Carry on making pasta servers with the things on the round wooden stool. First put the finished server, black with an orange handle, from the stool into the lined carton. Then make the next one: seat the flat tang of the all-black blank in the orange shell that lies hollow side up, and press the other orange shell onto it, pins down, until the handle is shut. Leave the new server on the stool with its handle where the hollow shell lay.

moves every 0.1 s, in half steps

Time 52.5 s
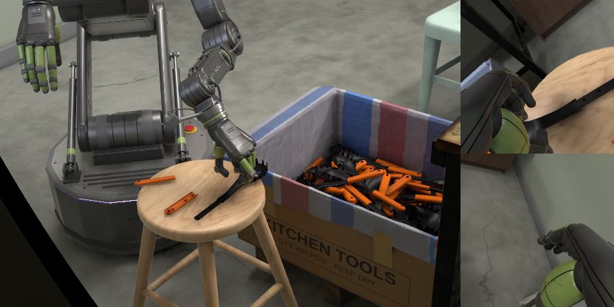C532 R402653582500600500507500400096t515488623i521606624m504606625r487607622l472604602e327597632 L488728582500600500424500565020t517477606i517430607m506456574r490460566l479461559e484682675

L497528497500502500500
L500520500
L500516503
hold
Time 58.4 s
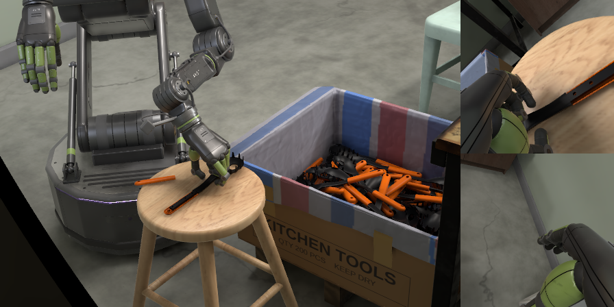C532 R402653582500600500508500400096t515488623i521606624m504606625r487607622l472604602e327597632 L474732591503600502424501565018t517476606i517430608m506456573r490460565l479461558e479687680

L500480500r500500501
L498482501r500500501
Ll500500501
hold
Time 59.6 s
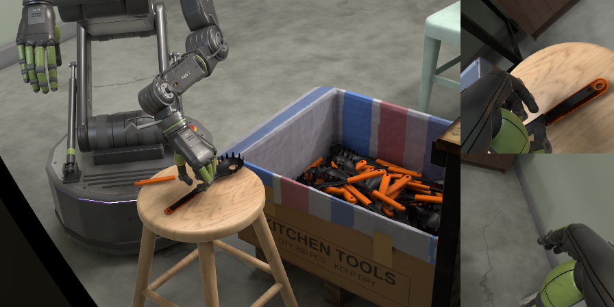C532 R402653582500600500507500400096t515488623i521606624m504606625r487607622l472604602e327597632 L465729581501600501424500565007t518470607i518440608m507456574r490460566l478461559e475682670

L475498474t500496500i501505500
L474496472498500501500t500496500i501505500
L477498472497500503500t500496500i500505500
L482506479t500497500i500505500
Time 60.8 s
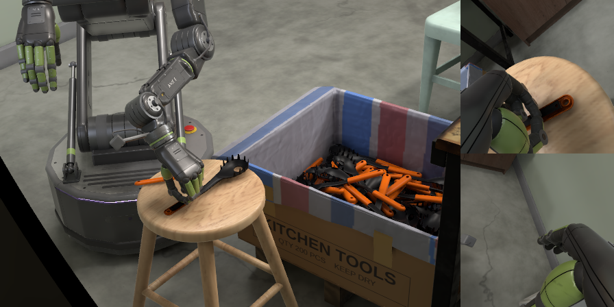C532 R401653583500600500507500400096t515488623i521606624m504606625r487607622l472604602e327597632 L459732573500600498425501566000t518460605i520451606m507456571r490460563l479460557e467677663

L502524506t504476482m500500497r500500497l501500498
L501528507m500500497r500500497l500500498
L502530506t504476482m500500497r500500497l500500498
L502530509m500500497r500500497l500500498
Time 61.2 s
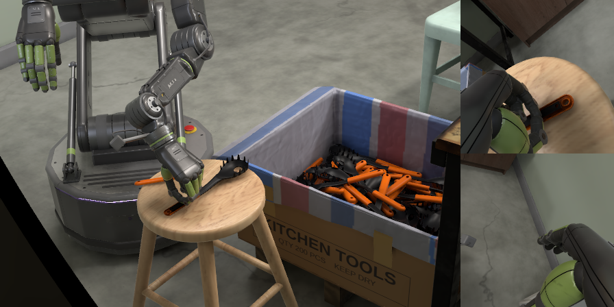C532 R401652583500600500508500400096t515488623i521606624m504606625r487607622l472604602e327597632 L459732573500600497425502566000t518460605i520451606m507456568r490460560l479460554e467677663

Lm500500497l500499498
L502522509m500500497r500499497l500499498
L503512510m500500497l500499498
L502500509m500499498
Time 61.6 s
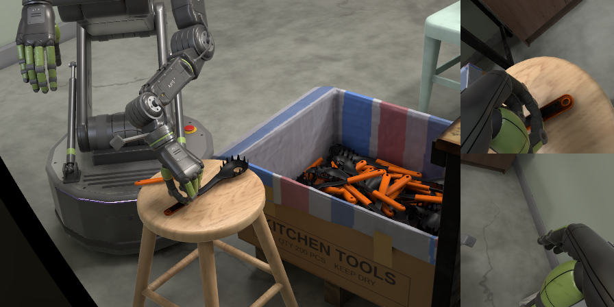C532 R401653582500600500507500400096t515488623i521606624m504606625r487607622l472604602e327597632 L459732573500600498425501566000t518460605i520451606m507456564r490459557l478459552e467678663

L502490509t504476482m500499498r499499499l500499499
L502478506
L500468503t504476482i505520482r500498499
L498478501t504478484i505519484
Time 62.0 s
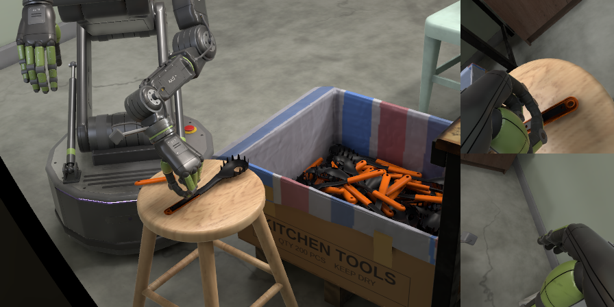C532 R402653582500600500508500400096t515488623i521606624m504606625r487607622l472604602e327597632 L459728574500600500425500566000t518459606i520450607m507455563r490458556l478458551e468678663

Lm500500501r500499500
L501498502t503480485i504517486m500499500r500499499l500500499
Lt502485488i503513489m500499498r499499498l500499498
Lt502488491i503510492
Lt501491493i502508494m500499497r500499498l500499498
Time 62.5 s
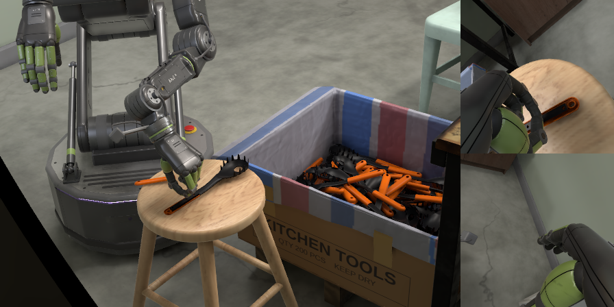C532 R402653582500600500508500400096t515488623i521606624m504606625r487607622l472604602e327597632 L459728574500600500425500566000t518459605i520450606m507454561r490456554l478457549e468678663

Lt501495496i502504497
L498484504t500498497i501500498m499500500
L493466511t500508501i499489501m500502506r500501503l501503502
L487464519500510500500t499517502i496479502m500503511r500502507l502504509
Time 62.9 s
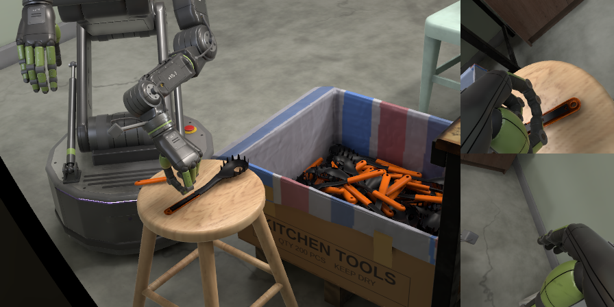C532 R402653582500600500507500400096t515488623i521606624m504606625r487607622l472604602e327597633 L458724575500600500425500566000t518461604i521448606m506454561r490456554l478458549e468678664

L485480523500524500500t499520503i497477503m500502512r500503509l501503508
L481494527500532500500i497485501m500501509
L474500535500534500500t499506499i498495500l500500502e533518533
L471500540500536500500t500501499r500500502l500500502
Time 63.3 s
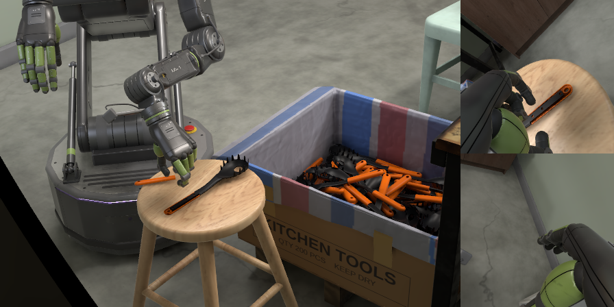C532 R402653582500600500507500400096t515488623i521606624m504606625r487607622l472604602e327597632 L454722581500600500440500580024t516480607i517426608m507457574r490459563l478461557e474682670

L471502543500536500500t500499499i500501500r500500502
L469502541501536502500i500501500r500500502l500500502
L469502541501536502500t500499500i500501500r500500502
L471502540500534500500i500501500
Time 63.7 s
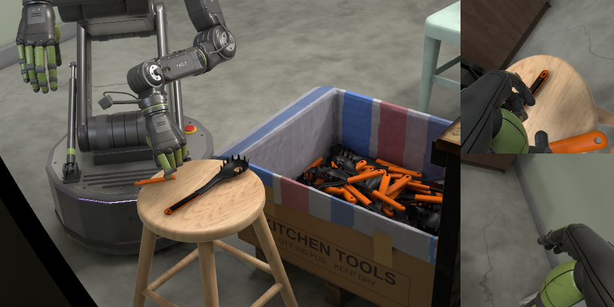C532 R402653582500600500507500400096t515488623i521606624m504606625r487607622l472604602e327597633 L447723590500600500465500594022t516479606i517427608m507457574r490459565l478461559e480685678

L474502540500534500500
L477500532500528500500t500499500i500501500
L482500523500520500500
L490500513501512502500
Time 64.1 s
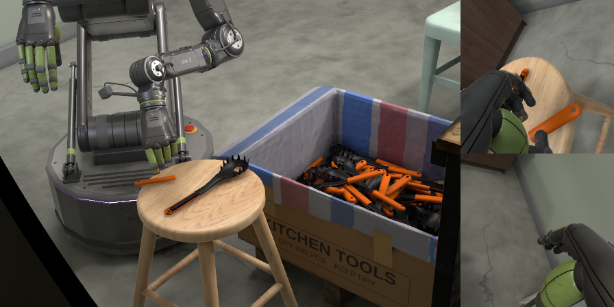C532 R402653582500600500507500400096t515488623i521606624m504606625r487607622l472604602e327597632 L442724597500600500485500599021t516478606i517428608m507457574r490459566l478461559e485686683

hold
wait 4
L500496500
hold
hold
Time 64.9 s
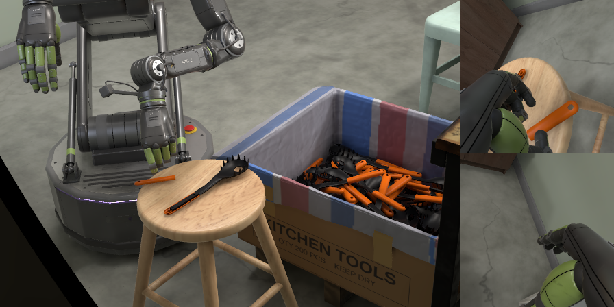C532 R402653582500600500508500400096t515488623i521606624m504606625r487607622l472604602e327597632 L442724597500600500487500599021t516478606i517428608m507457574r490459566l478461559e485686683

L500502500
L500518497496496498500
L499536496493492498500
L499540498494494500500
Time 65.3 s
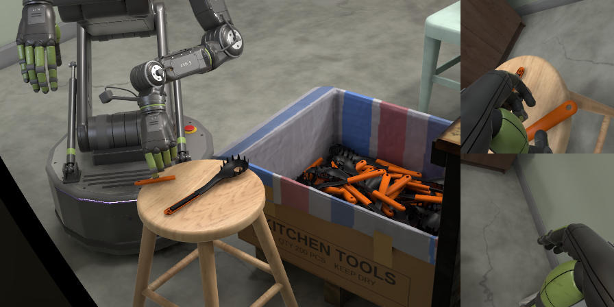C532 R402653582500600500508500400096t515488623i521606624m504606625r487607622l472604602e327597632 L442728597500600498484502599021t516478606i517428608m507457574r490459566l478461559e484687684

L500534500
L500524500
L500518500
hold
